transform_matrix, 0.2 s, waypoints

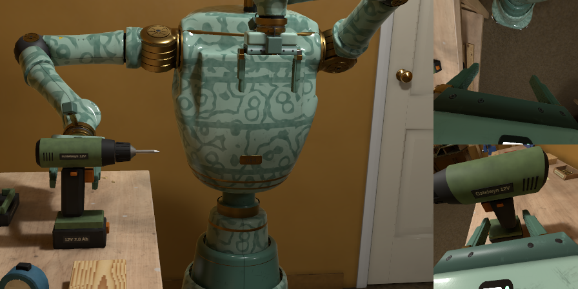R 501 -426 118, 92 -1 -40, 1 -100 6, 70. L 348 -9 283, 0 0 -100, 0 100 0, 110. Camera 1668 -319 499, -96 14 -25, 14 99 3
right matrix: 0.399 0.011 0.917 0.501 0.059 -0.998 -0.014 -0.426 0.915 0.060 -0.399 0.118; gripper: 0.070
left matrix: -1.000 0.000 0.000 0.348 0.000 1.000 0.001 -0.009 0.000 0.001 -1.000 0.283; gripper: 0.110

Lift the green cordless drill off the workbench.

right matrix: 0.400 0.008 0.917 0.524 0.060 -0.998 -0.017 -0.427 0.915 0.062 -0.399 0.109; gripper: 0.068
left matrix: -1.000 0.000 0.000 0.348 0.000 1.000 0.000 -0.009 0.000 0.000 -1.000 0.283
